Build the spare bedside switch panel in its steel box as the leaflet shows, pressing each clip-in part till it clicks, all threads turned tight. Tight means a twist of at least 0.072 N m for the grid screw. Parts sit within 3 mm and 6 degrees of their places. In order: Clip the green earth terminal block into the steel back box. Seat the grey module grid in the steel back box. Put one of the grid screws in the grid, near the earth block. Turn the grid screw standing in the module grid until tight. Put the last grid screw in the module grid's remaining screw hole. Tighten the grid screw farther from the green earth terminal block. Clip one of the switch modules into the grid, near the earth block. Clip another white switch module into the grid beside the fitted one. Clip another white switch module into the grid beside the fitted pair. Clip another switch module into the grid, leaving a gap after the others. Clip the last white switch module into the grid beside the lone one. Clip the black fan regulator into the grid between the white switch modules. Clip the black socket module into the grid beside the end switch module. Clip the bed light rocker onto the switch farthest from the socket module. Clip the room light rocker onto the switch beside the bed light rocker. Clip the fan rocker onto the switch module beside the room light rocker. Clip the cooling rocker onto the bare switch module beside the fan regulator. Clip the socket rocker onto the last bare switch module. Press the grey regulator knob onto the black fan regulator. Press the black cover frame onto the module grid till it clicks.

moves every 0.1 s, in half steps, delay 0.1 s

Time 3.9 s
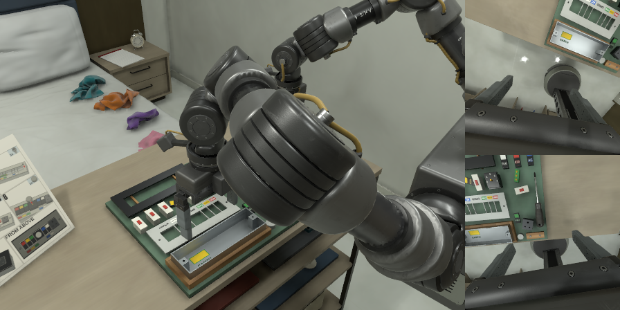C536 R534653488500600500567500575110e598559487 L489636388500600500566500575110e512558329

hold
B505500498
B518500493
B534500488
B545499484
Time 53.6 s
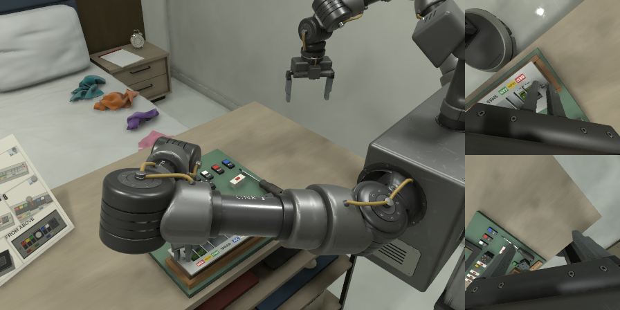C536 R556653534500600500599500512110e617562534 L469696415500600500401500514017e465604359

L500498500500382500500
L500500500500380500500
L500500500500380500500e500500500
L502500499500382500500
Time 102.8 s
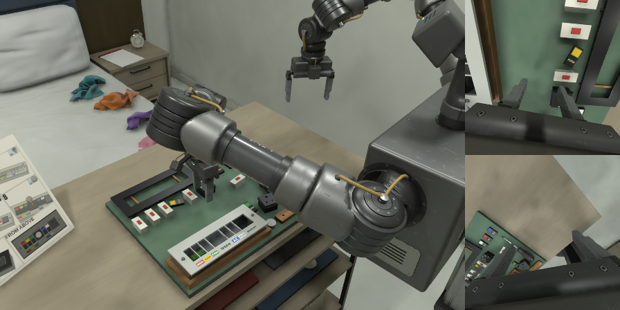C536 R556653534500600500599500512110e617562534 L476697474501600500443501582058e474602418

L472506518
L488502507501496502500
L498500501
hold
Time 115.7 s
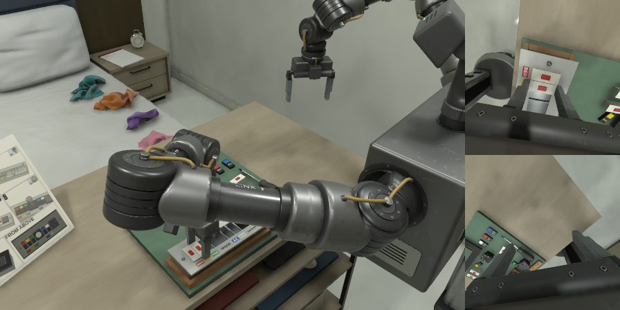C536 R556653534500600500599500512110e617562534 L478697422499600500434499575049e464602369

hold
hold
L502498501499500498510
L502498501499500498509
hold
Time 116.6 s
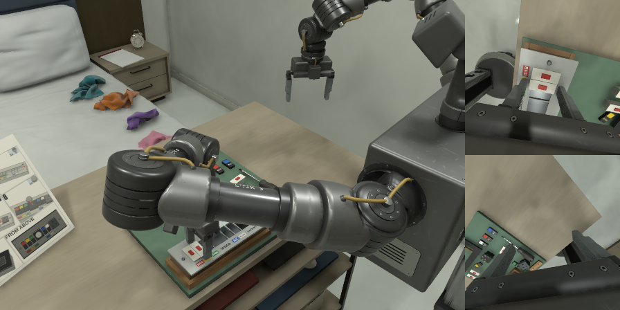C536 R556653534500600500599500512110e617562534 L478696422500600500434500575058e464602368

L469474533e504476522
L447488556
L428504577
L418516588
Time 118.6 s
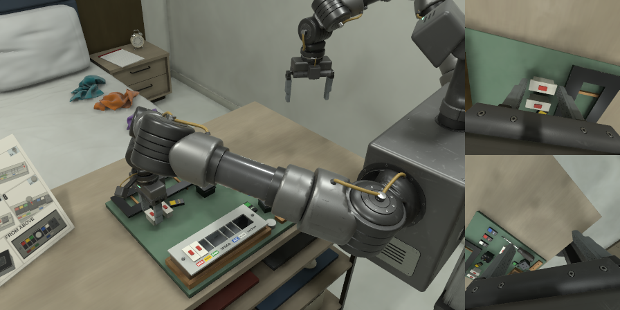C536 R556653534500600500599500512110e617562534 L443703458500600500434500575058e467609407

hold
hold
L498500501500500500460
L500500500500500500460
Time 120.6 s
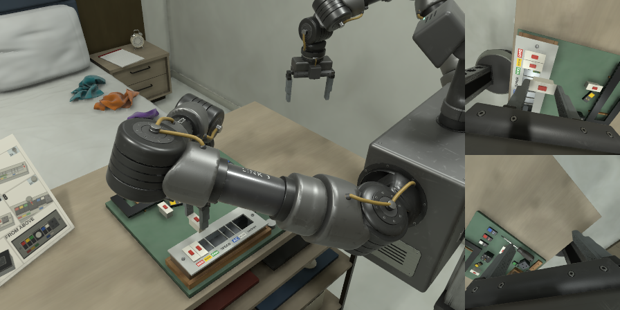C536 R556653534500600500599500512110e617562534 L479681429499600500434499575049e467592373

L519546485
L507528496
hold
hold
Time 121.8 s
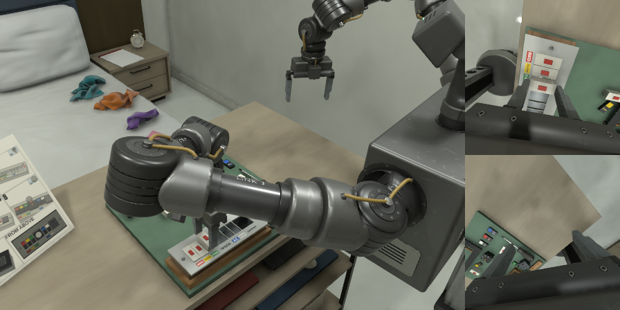C536 R556653534500600500599500512110e617562534 L482692426500600500434500575049e464599373

hold
L500500500
L498498499
L498500499
L500504500
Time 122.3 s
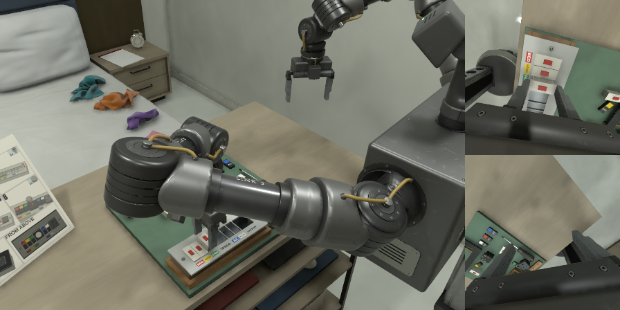C536 R556653534500600500599500512110e617562534 L482692426500600500434500575049e464599373

hold
hold
hold
hold
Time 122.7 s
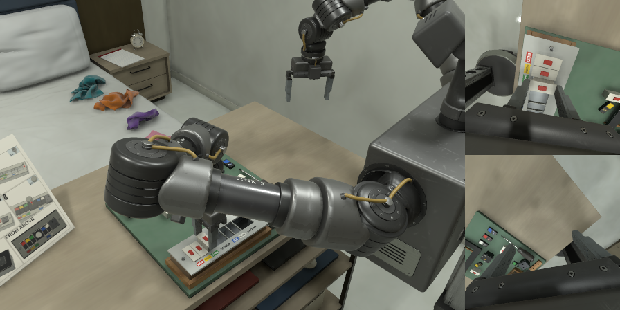C536 R556653534500600500599500512110e617562534 L482692426500600500434500575049e464600373

hold
L500510500
L500522500
L500530500e496514507
L500532500e496514507
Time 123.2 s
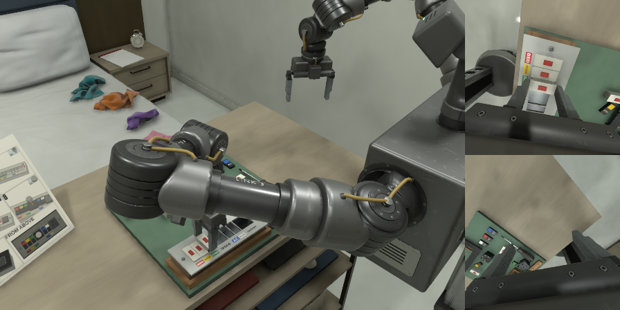C536 R556653534500600500599500512110e617562534 L482694426500600500434500575049e464601373

L500524500e498508507
Le497510503
L499506498
L499500498
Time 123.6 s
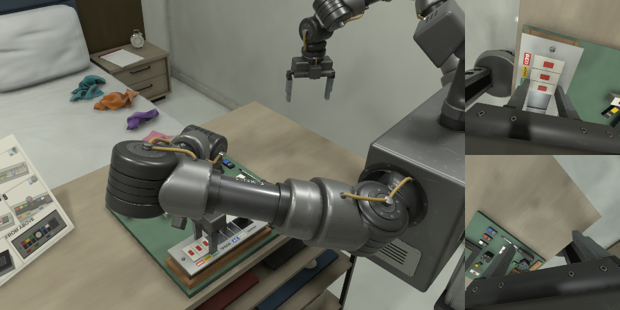C536 R556653534500600500599500512110e617562534 L482697426500600500434500575049e463602374

L499498498
hold
hold
L500498500
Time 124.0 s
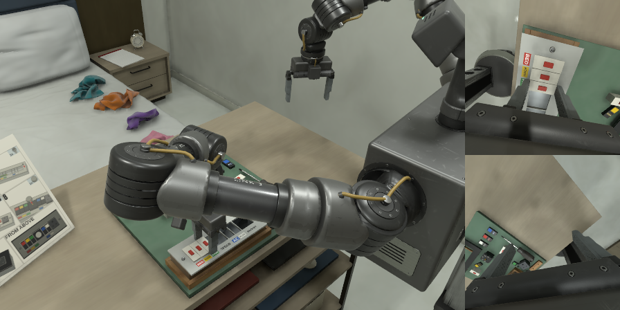C536 R556653534500600500599500512110e617562534 L482697426500600500434500575049e463602374

hold
L500498500500500500510
L500498500500500500509
hold
hold
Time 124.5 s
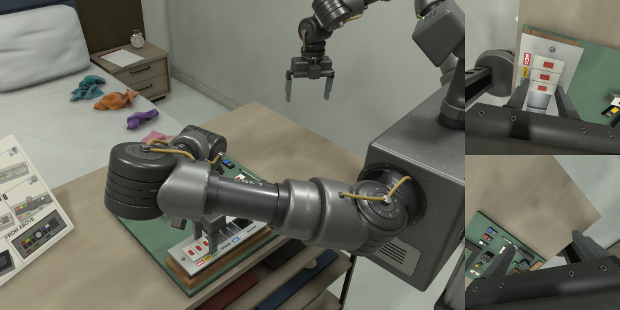C536 R556653534500600500599500512110e617562534 L482697426500600500434500575057e463602374

hold
hold
L500492500
L499478502
L490472515
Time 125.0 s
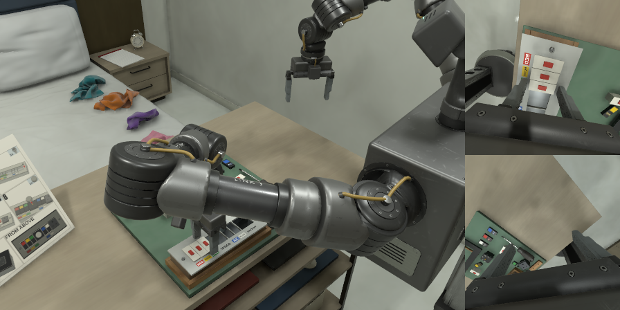C536 R556653534500600500599500512110e617562534 L482695426500600500434500575058e463602374

L474482536
L454496560
L437508581e504500567
L428514596e506502583
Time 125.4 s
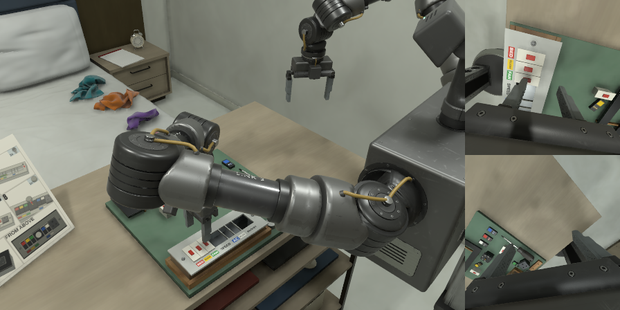C536 R556653534500600500599500512110e617562534 L476692434500600500434500575058e464600378

L424516601
L425518599
L428520594
L438516579
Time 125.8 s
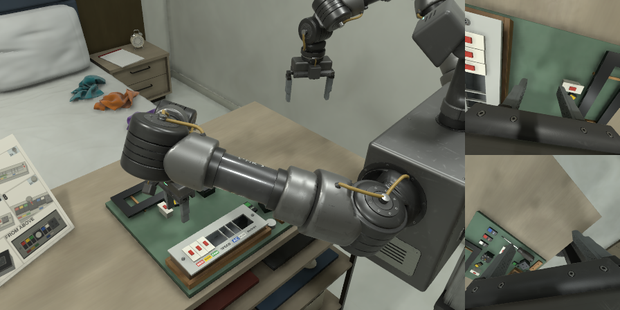C536 R556653534500600500599500512110e617562534 L461696454501600500434501575058e465601396

L454512560
L473506538
L488504516
hold
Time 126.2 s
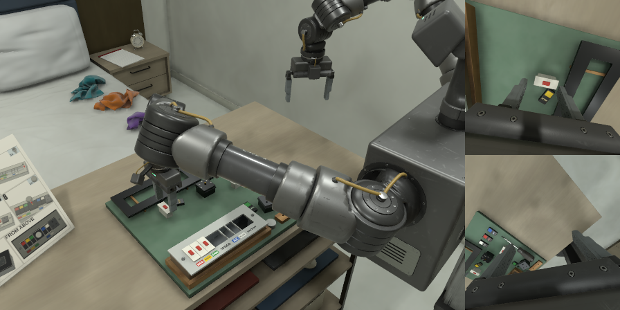C536 R556653534500600500599500512110e617562534 L453698464501600500434501575058e469605409

L499500498
hold
L501502502
L497520503
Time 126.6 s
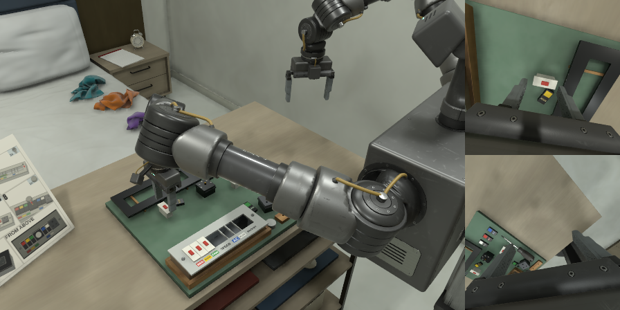C536 R556653534500600500599500512110e617562534 L452698465500600500434500575058e469605410

L493534506
L495530503
hold
hold
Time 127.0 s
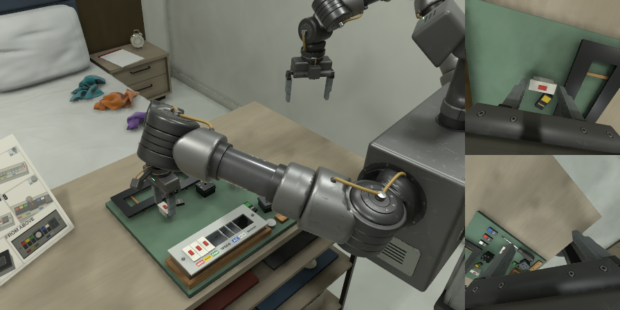C536 R556653534500600500599500512110e617562534 L451703466500600500434500575058e469609412

hold
hold
hold
L498500501500500500460
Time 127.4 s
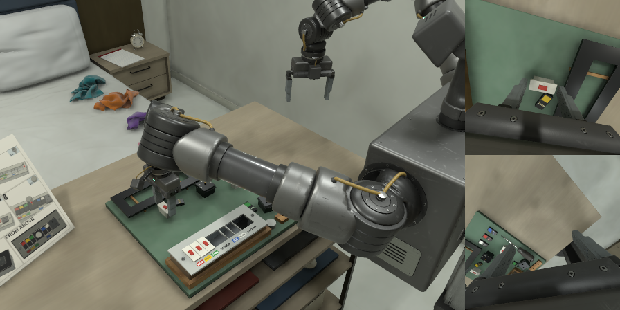C536 R556653534500600500599500512110e617562534 L451703466500600500434500575058e469609412

L500500500500500500460
L500500500500500500460
L502500499500500500460
L501496498500500500490
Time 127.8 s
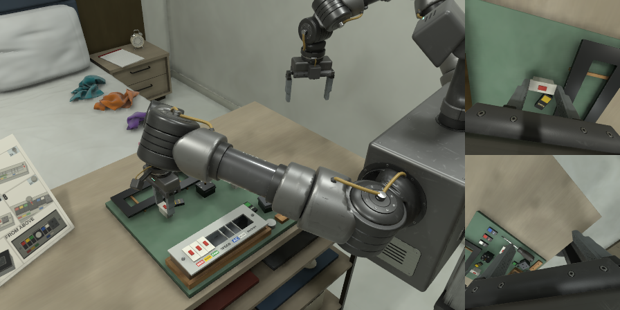C536 R556653534500600500599500512110e617562534 L451703466500600500434500575049e469609412

L509480494500500500490
L519460487500500500490
L546448469
L572448452
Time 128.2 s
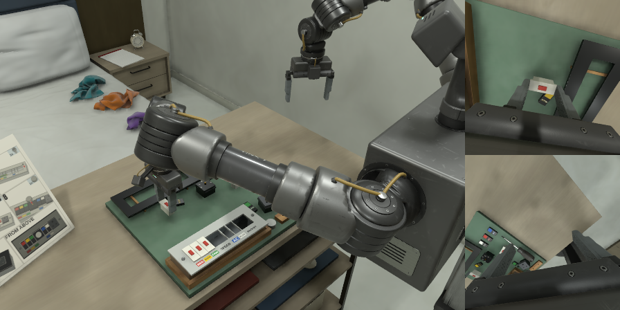C536 R556653534500600500599500512110e617562534 L454698464500600500434500575049e468606409

L592454440e491460434
L599462436e494464438
L604470433e496472445
L602478433e499478457
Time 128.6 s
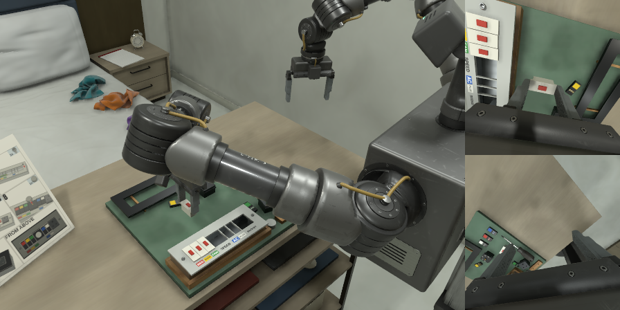C536 R556653534500600500599500512110e617562534 L472689452499600501434499575049e467598397

L600488434
L593498438
L573510454
L546518471
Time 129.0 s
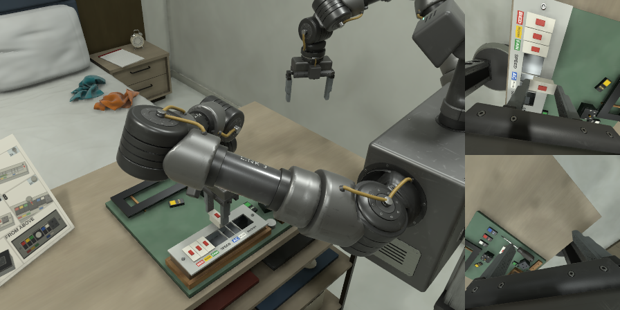C536 R556653534500600500599500512110e617562534 L489687441499600501434499575049e466595389

L524514487
hold
L502500499
hold
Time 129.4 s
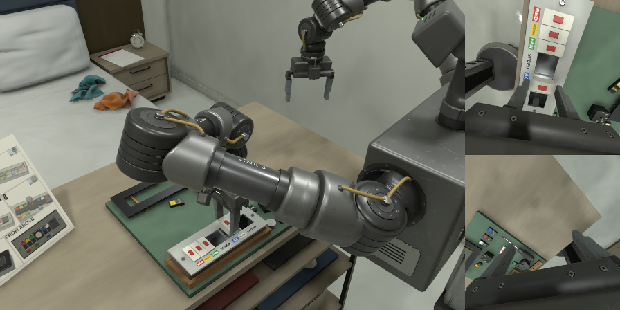C536 R556653534500600500599500512110e617562534 L495690437500600500434500575049e466596389

hold
L499506498
L498510499
L498512501
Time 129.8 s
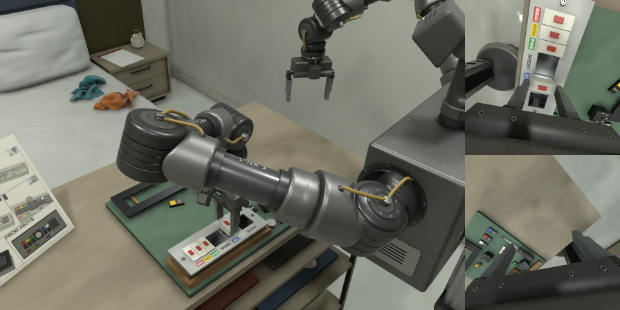C536 R556653534500600500599500512110e617562534 L495690437500600500434500575049e466597389

L500512500
L500508500
hold
hold
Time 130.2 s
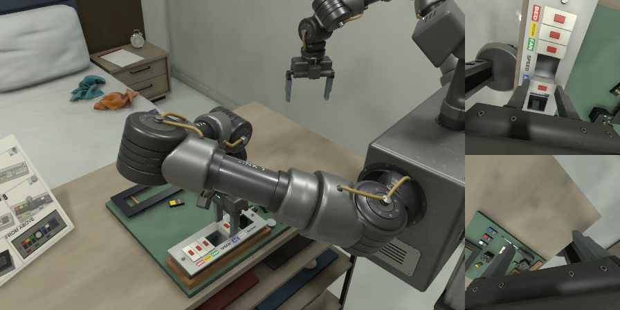C536 R556653534500600500599500512110e617562534 L495692437500600500434500575049e465598390

hold
L502512499
L502524499
L500530500
L501530502500500500500
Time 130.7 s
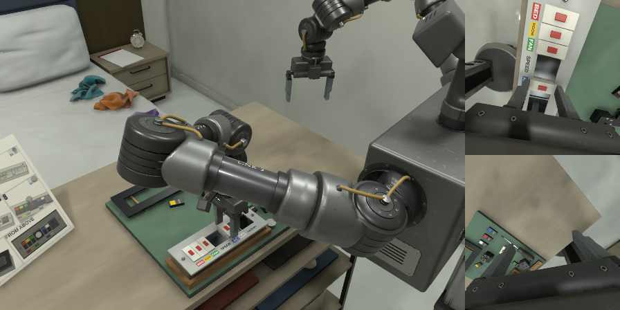C536 R556653534500600500599500512110e617562534 L495694437500600500434500575049e465600391

L500524500
hold
L500506500
L500500500
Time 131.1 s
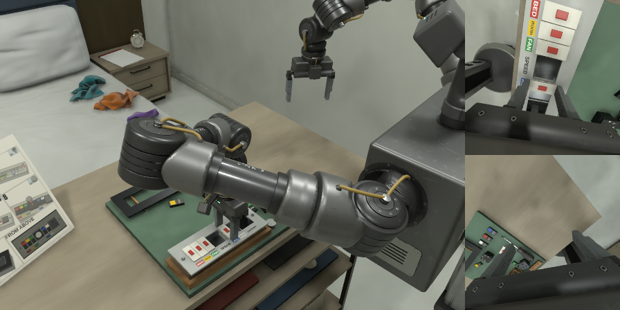C536 R556653534500600500599500512110e617562534 L495697437500600500434500575049e465602391

L500498500
hold
hold
L500498500500500500510
L500498500500500500509
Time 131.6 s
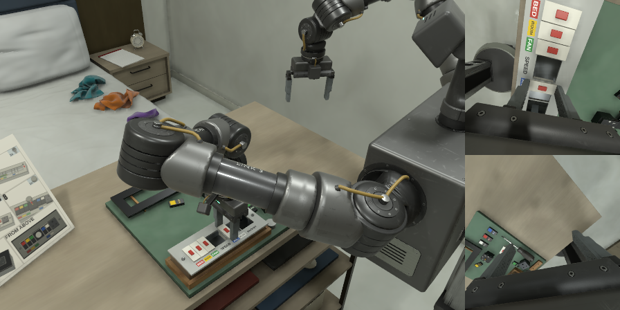C536 R556653534500600500599500512110e617562534 L495697437500600500434500575049e465602391

hold
hold
L502492501
L501478504500498500500e506478500
